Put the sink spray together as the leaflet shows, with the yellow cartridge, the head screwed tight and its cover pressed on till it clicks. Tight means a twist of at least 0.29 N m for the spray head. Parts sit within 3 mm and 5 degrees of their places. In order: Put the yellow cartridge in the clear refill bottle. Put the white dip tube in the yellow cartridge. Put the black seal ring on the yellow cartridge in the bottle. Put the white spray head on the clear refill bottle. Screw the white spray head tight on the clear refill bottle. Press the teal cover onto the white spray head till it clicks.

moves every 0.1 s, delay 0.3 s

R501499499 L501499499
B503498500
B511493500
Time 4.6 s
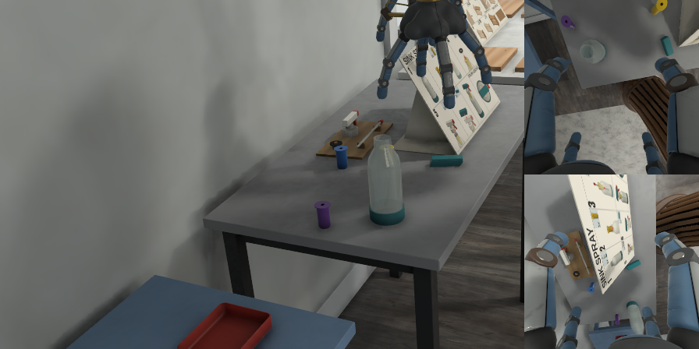C524 R588622721500600500505500400196t500390679i609500679m500609679r391500679e683585692 L574624615500600500495500600195t500610679i610500679m500390679r390500679e669579580

B521486500
B530480500
B537475501
B541473501
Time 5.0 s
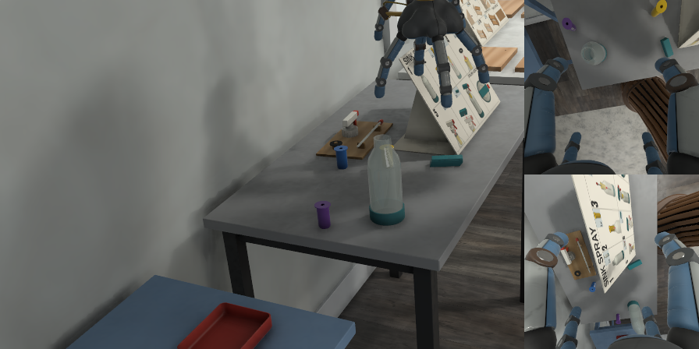C524 R586621722500600500505500400196t500390679i609500679m500609679r391500679e681585693 L572624616500600500495500600195t500610679i610500679m500390679r390500679e667579581

B541473500
B538475500
B532479500
B523484500
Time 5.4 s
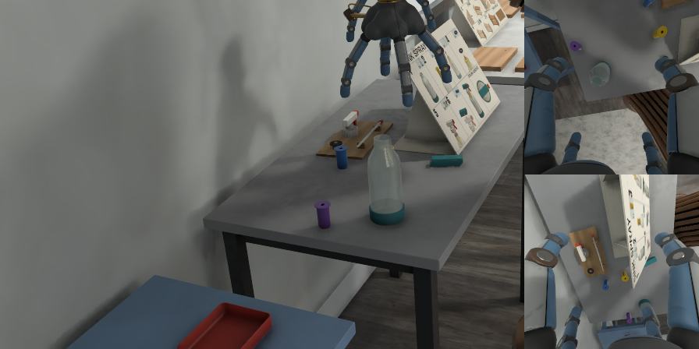C524 R567622733500600500505500400196t500390679i609500679m500609679r391500679e664585702 L553625627500600500495500600195t500610679i610500679m500390679r390500679e650579590

B513491500
hold
hold
hold
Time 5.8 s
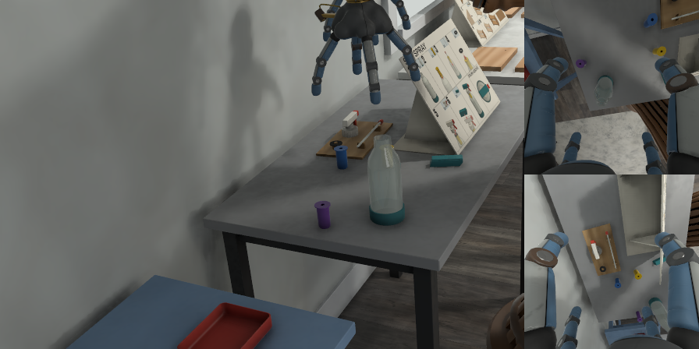C524 R554622741500600500505500400196t500390679i609500679m500609679r391500679e651585711 L540625635500600500495500600195t500610679i610500679m500390679r390500679e637580599

hold
L498501501
hold
hold
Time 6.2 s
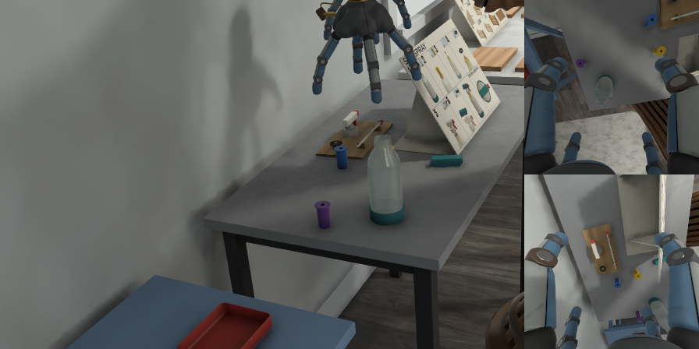C524 R555621740500600500505500400196t500390679i609500679m500609679r391500679e650585711 L541624634500600500495500600195t500610679i610500679m500390679r390500679e636580599

hold
hold
hold
R502499496500502500500t500504500i496500500m500496500r504500500 L499499492t500495500i495500500m500505500r505500500
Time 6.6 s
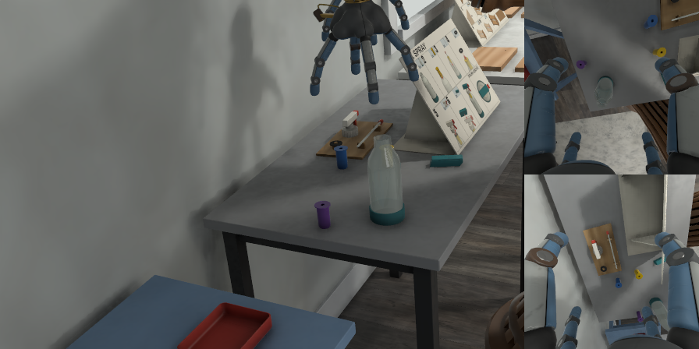C524 R554622741500600500505500400196t500390679i609500679m500609679r391500679e649585712 L539625635500600500495500600195t500610679i610500679m500390679r390500679e635579600

R501500492500506500500t500510500i490500500m500490500r510500500 L495499484501500501500t500490500i490500500m500510500r510500500
R501501486500510500500t500511500i489500500m500489500r511500500 L490497471501500502500t500489500i488500500m500512500r512500500
R502501481500513500500t500510500i489500500m500489500r511500500 L487496460501500503500t500491500i489500500m500511500r511500500
R503501478500515500500t500507500i489500500m500489500r511500500 L485496453502500503500t500493500i489500500m500511500r511500500
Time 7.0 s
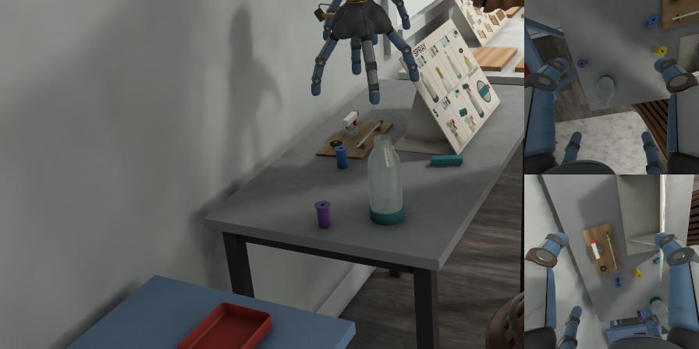C524 R555622740500600500503500400194t500393679i607500679m500607679r393500679e649585712 L539624633500600500495500600193t500607679i607500679m500393679r393500679e635579599

R504500476500517500500t500505500i489500500m500489500r511500500 L485496450502500503500t500495500i489500500m500511500r511500500
R503500475500517500500t500505500i489500500m500489500r511500500 L484496450502500504500t500494500i489500500m500511500r511500500
R503501476500517500500t500506500i489500500m500489500r511500500 L483496450501500504500t500493500i489500500m500511500r511500500
R503502477500518500500t500508500i489500500m500489500r511500500 L483495450501499503500t500492500i489500500m500511500r511500500
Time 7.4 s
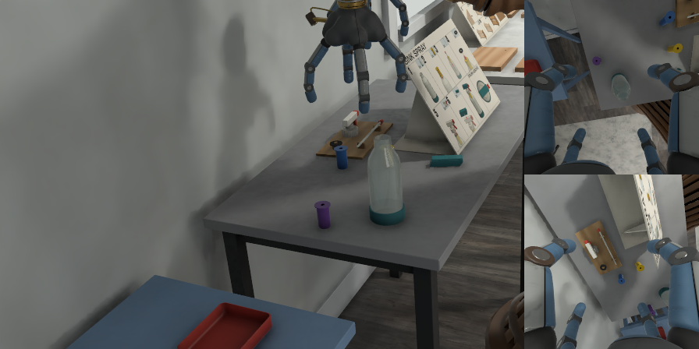C524 R555623732500600500481500402167t500406679i592500679m500592679r408500679e651585710 L532623615496600503495497600166t500594679i592500679m500408679r408500679e635580596

R503502477500518501500t500508500i489500500m500489500r511500500 L483495450501499503500t500492500i490500500m500510500r510500500
R503501476499517501500t500509500i489500500m500489500r511500500 L484496450501500504500t500492500i495500500m500505500r505500500
R503501476499517500500t500509500i489500500m500489500r511500500 L484496449501500504500t500491500i497500500m500503500r503500500
R503501477500517500500t500509500i488500500m500488500r512500500 L484496450502500504500t500502500
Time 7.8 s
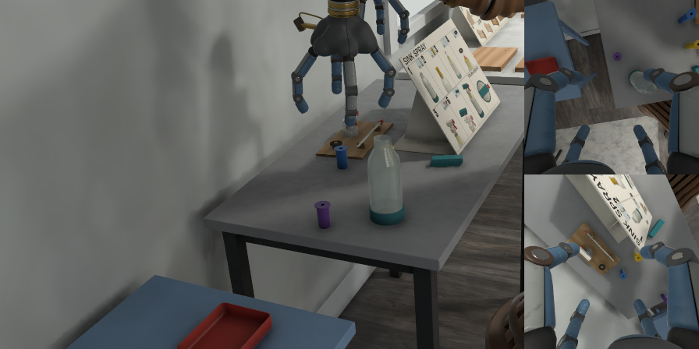C524 R555624721500600501455501411145t500414679i579500679m500579679r421500679e654585709 L523621594492599506495494600144t500586679i578500679m500422679r422500679e631579591

R503502477500517500500t500509500i488500500m500488500r512500500 L483496451502500504500t500497500i488500499m500512499r512500499
R503502477499517500500t500509500i488500500m500488500r512500500 L485497453501500503500t500500499i499500500m500501500r501500500
R503502477499517500500t500511500i487500500m500487500r513500500 L486497458501499503500t500495500
R504507477500517500500t500512500i487500500m500487500r513500500 L490497470500499503500i501500500m500499500r499500500
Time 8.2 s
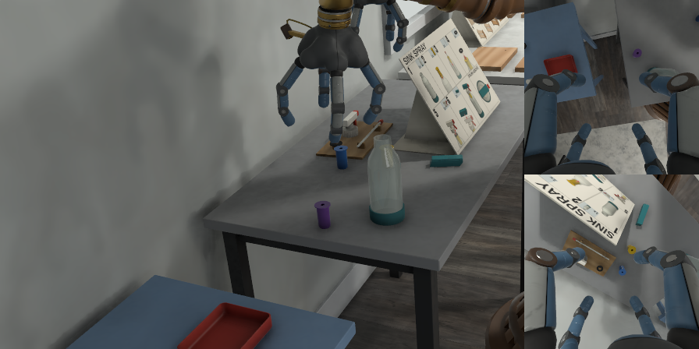C524 R556625711500600501432500426120t500425679i565500679m500565679r435500679e656585708 L514620572486599509496490599134t500580679i574500679m500426679r426500679e625576586

R504514478500517500500t500512500i487500500m500487500r513500500 L495497481t500496500i503500500m500497500r497500500
R503525480499516500500t500513500i487500500m500487500r513500500 L499498492t500498500i502500500m500498500r498500500
R502534481499514501500t500513500i487500500m500487500r513500500 L501499498500500501500
R502542484500512501500t500513499i494500499m500494499r506500499 L501499501
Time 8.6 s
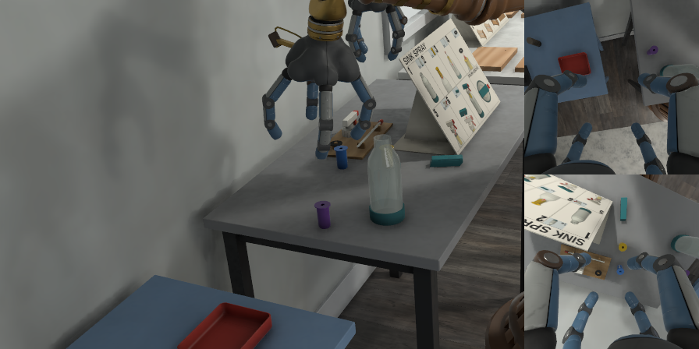C524 R556627700500600501415501447091t500439679i550500679m500550679r450500679e657585707 L508619555483598511495488599127t500575679i571500679m500429679r429500679e618573580

R502546487500511501500t500513499i494500499m500494499r506500499
R502545490499509501500t500506499i498500499m500498499r502500499
R502541492499506501500t500504498i489500496m500489496r511500496
R502530495500504501500t500501500i499500500m500499500r501500500
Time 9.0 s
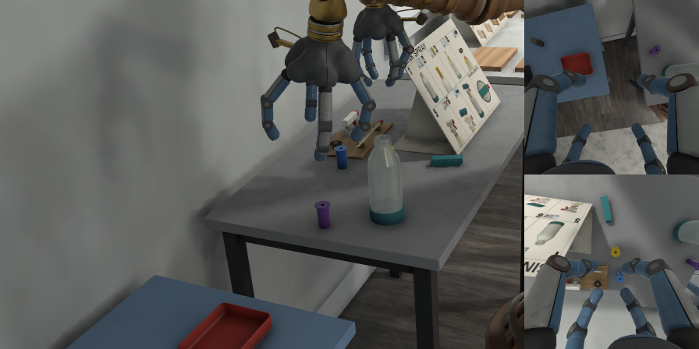C524 R557644692500600501406501467063t500455679i537500679m500537679r463500679e659586706 L508619554482598511496488599128t500574679i573500679m500427679r427500679e617572579

R502519497500502501500t500503501
R501509499t500502501i504500502r496500502
Rt500504501
Rt500506498i490500497m500490497r510500497
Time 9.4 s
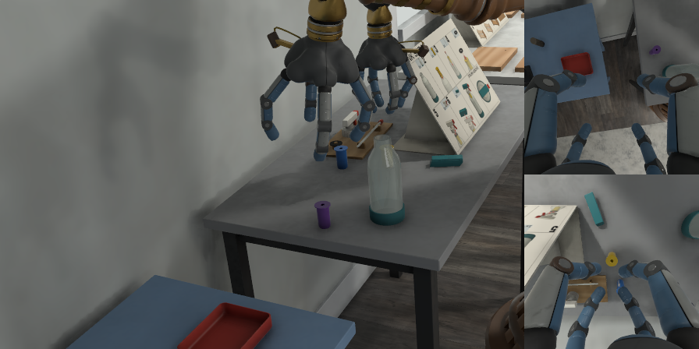C524 R557660688500600501403501475051t500461678i532500677m500532677r468500677e660586706 L507619554482598511496488599128t500574679i574500679m500426679r427500679e617572579

Rt500501500i500500501m500500501r499500500
Rt500500501i502500501m500502501r498500501
Rt500498501
R502499501 L502499501
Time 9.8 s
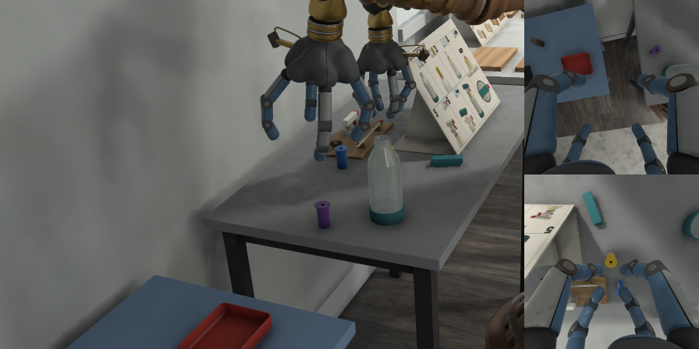C524 R557661688500600501403500475044t500467678i530500677m500530677r470500677e660586706 L508619554482598511496488599128t500574679i574500679m500426679r427500679e617572579

R502499502 L502498502
hold
hold
L501499500
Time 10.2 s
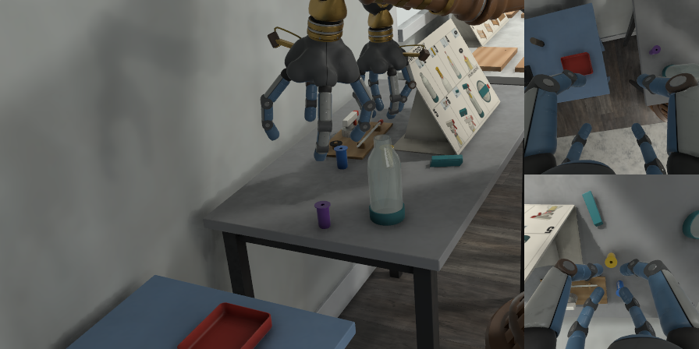C524 R557661688500600501403500475050t500465679i535500679m500534679r466500679e660586706 L508619554482598511496488599128t500574679i574500679m500426679r427500679e617572579

hold
R501503500
R501509501
R500519501
R500529501
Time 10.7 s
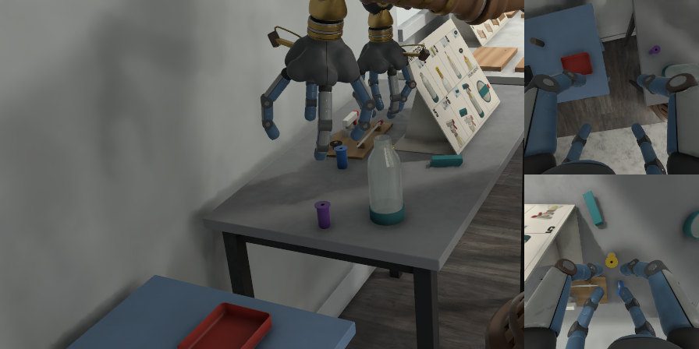C524 R557661688500600501403500475050t500465679i535500679m500535679r466500679e660586706 L508619554482598511496488599128t500574679i574500679m500426679r427500679e617572579

R500536501499500500500
R500539501
R501536501
R501530501
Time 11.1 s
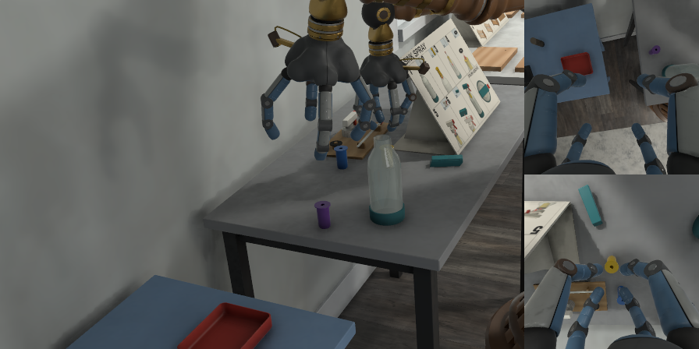C524 R557672688500600500403500475050t500465679i535500679m500535679r466500679e659586706 L508619554482598511496488599128t500574679i574500679m500426679r427500679e617572579

R501522500
R501512500
R501505500
hold
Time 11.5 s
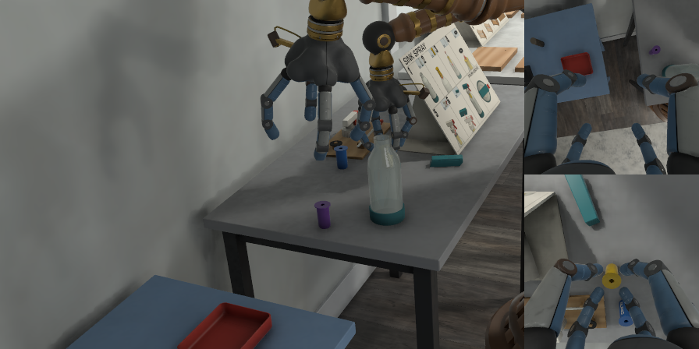C524 R557687689501600500403501475050t500465679i535500679m500535679r466500679e655585706 L508619554482598511496488599128t500574679i574500679m500426679r427500679e617572579

hold
hold
R501500501t500503500i497500500m500497500r503500500
Rt500505500i494500500m500495500r505500500
Rm500495500r506500500
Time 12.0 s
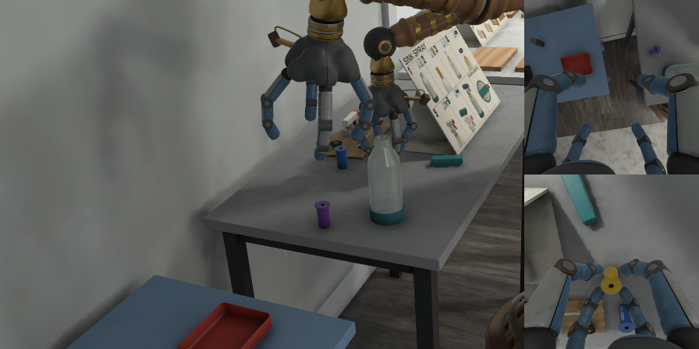C524 R557690689500600500403500475050t500465679i535500679m500535679r466500679e654585706 L508619554482598511496488599128t500574679i574500679m500426679r427500679e617572579

Rt500505500i494500500m500494500r506500500
Rt500505500i494500500m500494500r506500500
Rt500505500i494500500m500494500r506500500
Rt500505500i494500499m500494499r506500499
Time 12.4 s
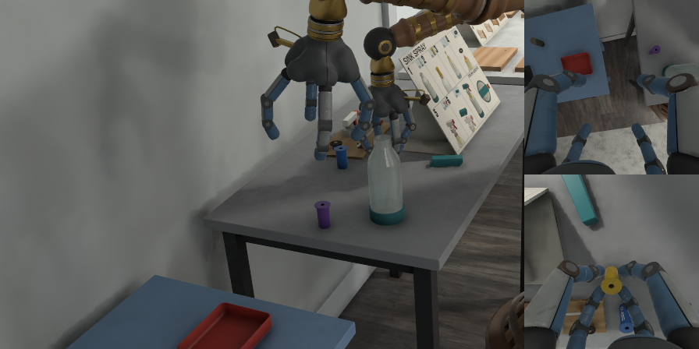C524 R557690689500600500403500475041t500470679i530500679m500530679r470500679e654585706 L508619554482598511496488599128t500574679i574500679m500426679r427500679e617572579

Rt500505500i494500499m500494499r506500499
Rt500505500i494500500m500494500r506500500
Rt500501500i499500500m500499500r501500500
Rt500503498i495500497m500495497r506500497
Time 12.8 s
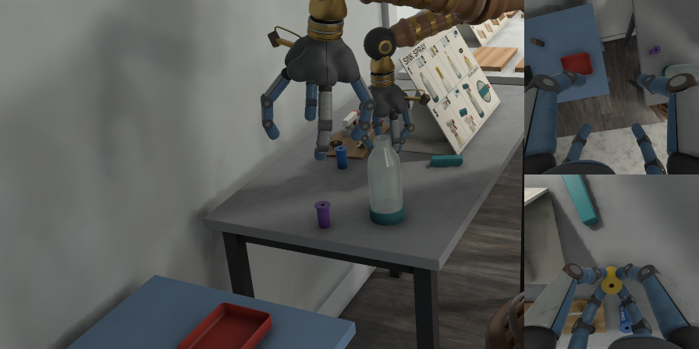C524 R557690689500600500403500475028t500476679i523500679m500524679r477500679e654585706 L508619554482598511496488599128t500574679i574500679m500426679r427500679e617572579

Rt500506496i490500494m500490494r510500494
hold
hold
R501498500
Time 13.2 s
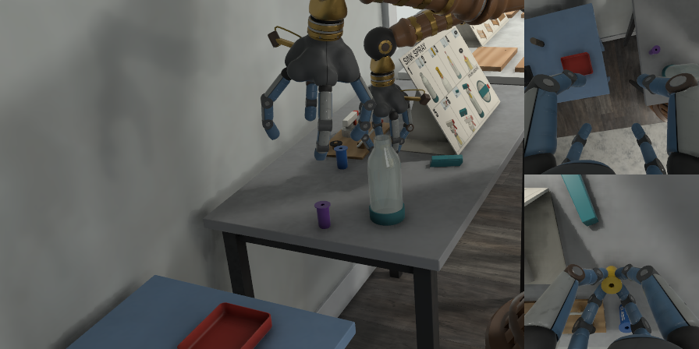C524 R557690689500600500403500475026t500477679i522500679m500523679r478500679e654585706 L508619554482598511496488599128t500574679i574500679m500426679r427500679e617572579

R501496500
R501492500
R501485500500501500500
R501478498500502500500
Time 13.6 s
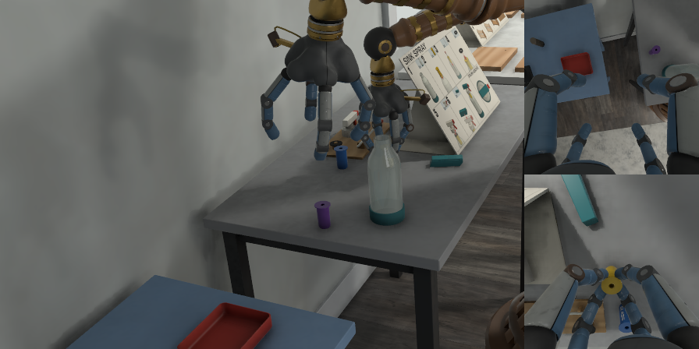C524 R557689689500600500403500475024t500478678i522499679m500522679r478500679e654585706 L508619554482598511496488599128t500574679i574500679m500426679r427500679e617572579

R500472491500505500500
R499470484500509500500
R498471476500514500500
R497473471500517499500
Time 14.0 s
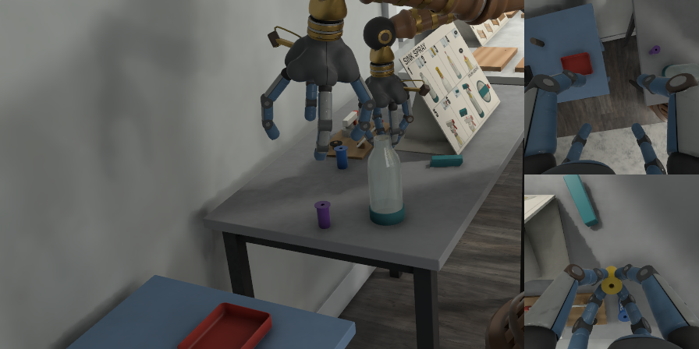C524 R557682688500600500402500478024t500478678i522499679m500522679r478500679e656585706 L508619554482598511496488599128t500574679i574500679m500426679r427500679e617572579

R496474468500518499500t500504498i491502496
R496474468500518500500
R496474468500518500500
R497474468500518500500
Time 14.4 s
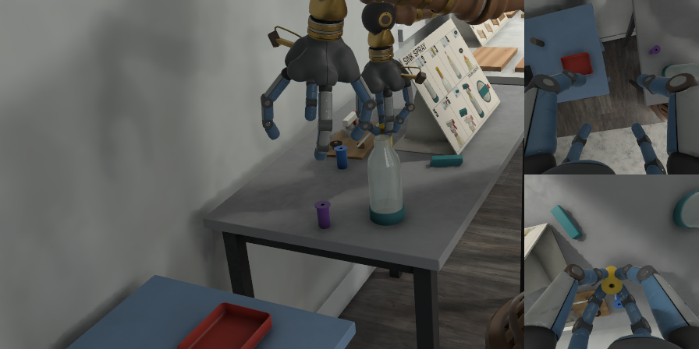C524 R555669677500600500400500500024t500478678i522499679m500522679r478500679e656585705 L508619554482598511496488599128t500574679i574500679m500426679r427500679e617572579

R497474468499518500500
R497474469499518500500
R496474469499518499500
R496474468500518499500
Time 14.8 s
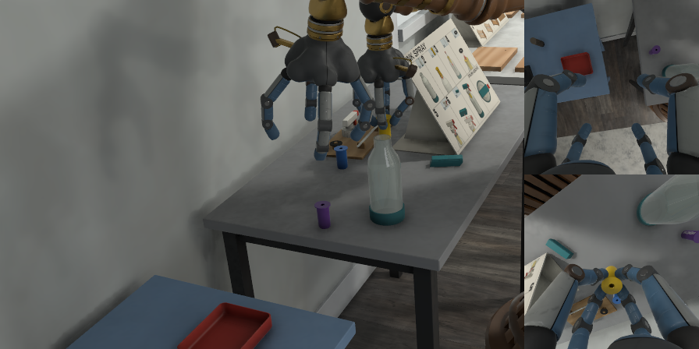C524 R552658662499600501404499528024t500478678i522500679m500522679r478500679e650585703 L508619554482598511496488599128t500574679i574500679m500426679r427500679e617572579

R496474468500518500500
R497474468499518500500
R498474469499518500500
R497473469500518500500
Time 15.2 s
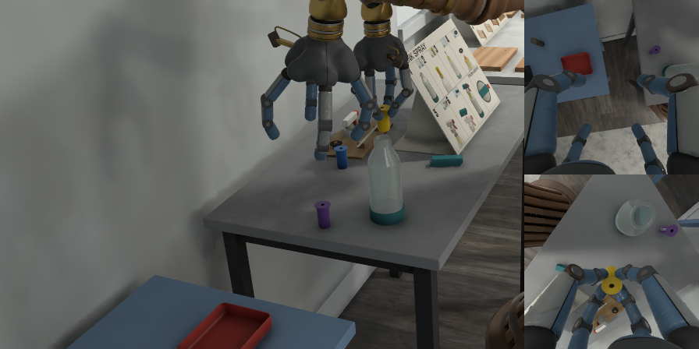C524 R550646647500600501416499554024t500478678i522500679m500522679r478500679e642583700 L508619554482598511496488599128t500574679i574500679m500426679r427500679e617572579

R496473469500518500500
R496474470499518500500i490501495m498492496
R497476471499517500500
R498478474499515500500
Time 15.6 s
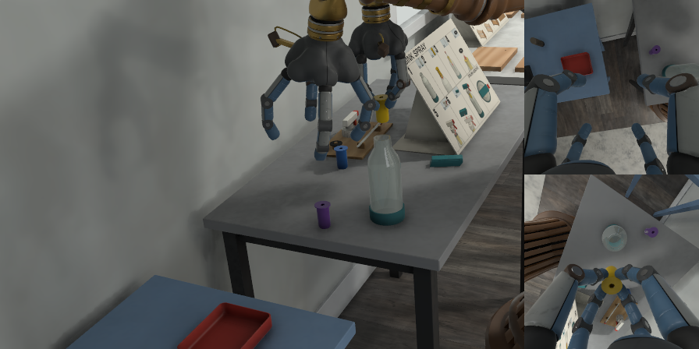C524 R548635633500600501434499575024t500478678i522500679m500522679r478500679e633581695 L508619554482598511496488599128t500574679i574500679m500426679r427500679e617572579

R499483481499511500500
R500488489500507500500
R500494496500504500500
R500497500499501500500
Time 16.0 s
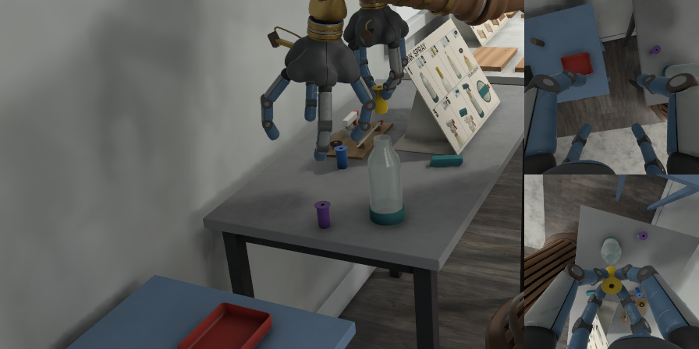C524 R546625620500600500455499589025t500478678i522500679m500522679r478500679e624577688 L508619554482598511496488599128t500574679i574500679m500426679r427500679e617572579

hold
hold
R502506502i491501495m500491495
R502513502
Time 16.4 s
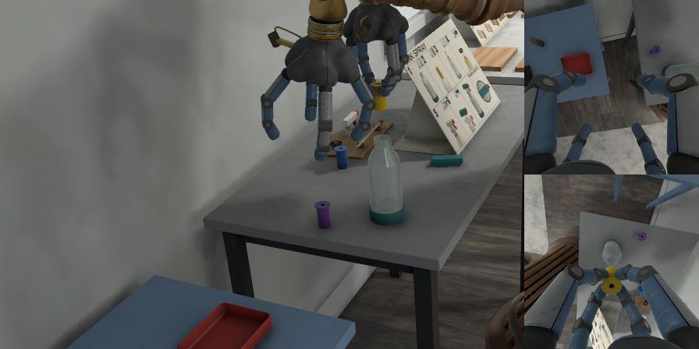C524 R545623618500600500459500591025t500478678i522500679m500522679r478500679e622576686 L508619554482598511496488599128t500574679i574500679m500426679r427500679e617572579

R501520503501500501500
R501525503
R501527503501500501500
R501526503
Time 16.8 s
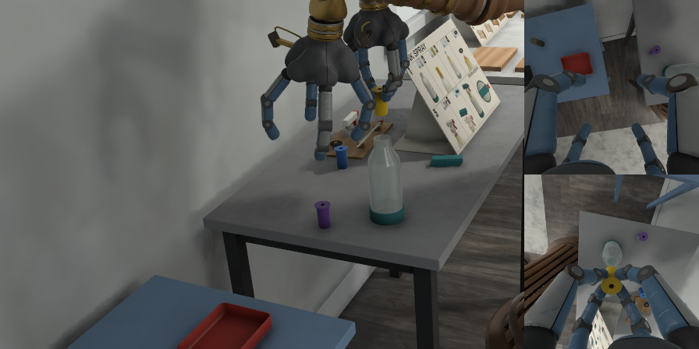C524 R545627618500600500459500591024t500478678i521500678m500522678r478500679e623576686 L508619554482598511496488599128t500574679i574500679m500426679r427500679e617572579

R502524502
R502521501
R501518501
R501516501
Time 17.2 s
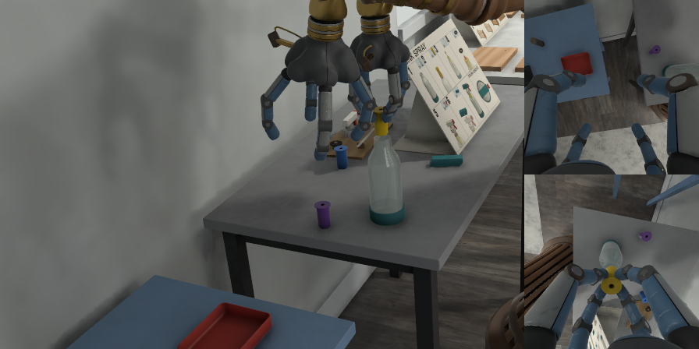C524 R545639619499600502459498591024t500478678i521500678m500522678r478500679e624577687 L508619554482598511496488599128t500574679i574500679m500426679r427500679e617572579

R501512501
R501507502
R501502502
hold
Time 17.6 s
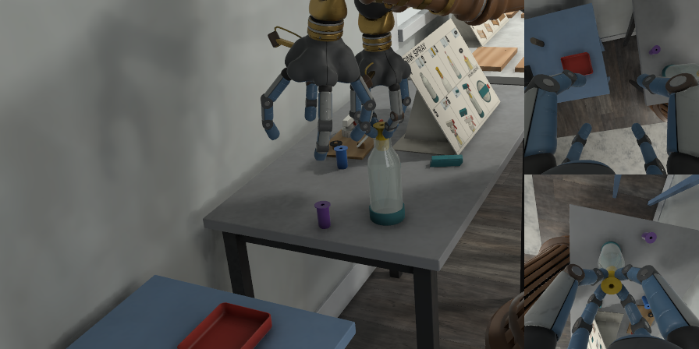C524 R545648619499600502459498591024t500478678i521500678m500522678r478500679e625577687 L508619554482598511496488599128t500574679i574500679m500426679r427500679e617572579

hold
R501500501t500502499i496501498m500496498r505501497
R501501501t500501500i499500500m500499500r501500500
Rt500499500i501500500m500501500r499500500
Rt500498500i501500500m500501500r498500500
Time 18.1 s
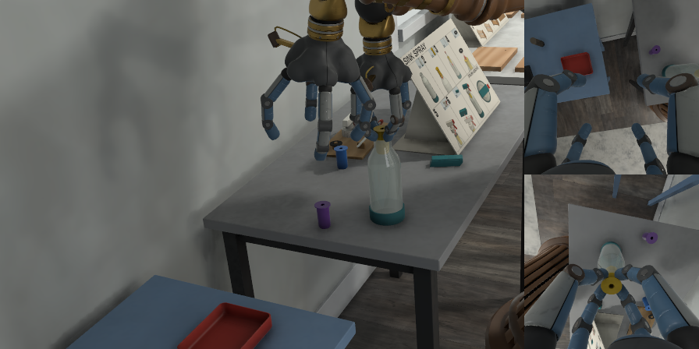C524 R545649619499600502459498591024t500478678i521500678m500522678r478500679e625577687 L508619554482598511496488599128t500574679i574500679m500426679r427500679e617572579

R501497501t500497499i502500499m500502499r497500500
R501492502t500497500i503500500m500503500r497500500
R502485505500501501500t500492500i509500500m500509500r491500500
R502481510500503501500t500491501i510500501m500510501r490500500
